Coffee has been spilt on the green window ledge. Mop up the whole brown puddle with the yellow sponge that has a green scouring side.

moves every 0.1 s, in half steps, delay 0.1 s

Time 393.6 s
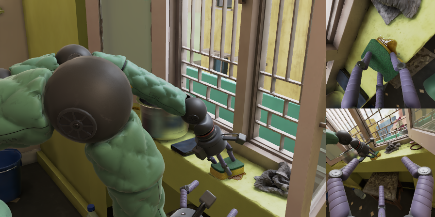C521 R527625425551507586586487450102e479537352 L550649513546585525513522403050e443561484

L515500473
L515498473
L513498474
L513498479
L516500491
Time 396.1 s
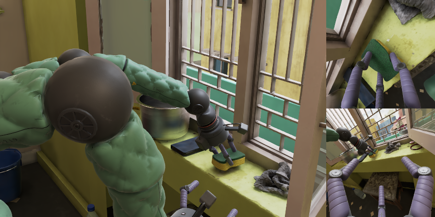C521 R527625425551507586586487450102e479537352 L552644522545585527517521404050e443563487

L476494573500484500500
L481498561500486500500
L484500545500488500500
L489496526502492499500
hold
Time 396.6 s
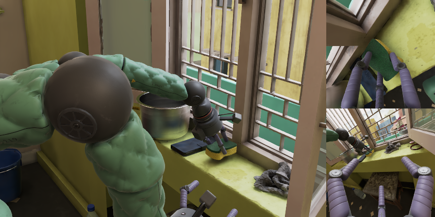C521 R527625425551507586586487450102e479537352 L548643536542585531528521406050e442566491

hold
hold
hold
L495512498500498500500
L494528497
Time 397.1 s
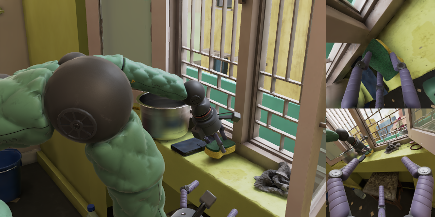C521 R527625425551507586586487450102e479537352 L548643538541585533529522407050e442567491

L494536497
L494530497
hold
hold
hold
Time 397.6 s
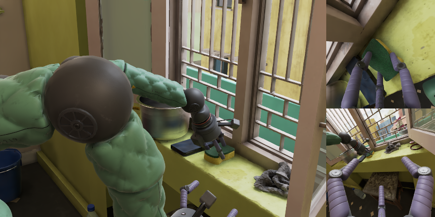C521 R527625425551507586586487450102e479537352 L547649537541585533530522407050e442569491

hold
L497500499
hold
hold
L496498500500500500540
